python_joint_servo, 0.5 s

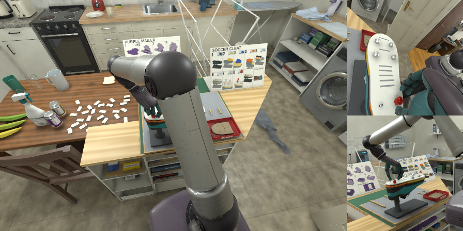R joints -15 36 4 76 -18 102 157, 495 70 245, 0 0 -100, -72 -70 0, 31, tips 15 24 124, 24 70 126, 6 70 125, -10 40 66, -21 39 59. Torso joints 767. Base. Camera 17 130 770, 62 -21 -76, -31 -95 0
arm.servo_j([-0.260, 0.628, 0.070, 1.334, -0.308, 1.776, 2.732])
arm.gripper.move(0.031)
arm.move_thumb(0.015, 0.024, 0.124)
arm.move_index(0.024, 0.070, 0.126)
arm.move_middle(0.006, 0.070, 0.125)
arm.move_ring(-0.010, 0.040, 0.066)
arm.move_little(-0.021, 0.039, 0.059)
torso.move(0.767)
base.move(0.000, 0.000, 0.000)

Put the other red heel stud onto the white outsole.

arm.servo_j([-0.107, 0.431, 0.155, 1.589, -0.731, 1.309, 1.959])
arm.move_thumb(0.014, 0.024, 0.124)
arm.move_index(0.024, 0.069, 0.126)
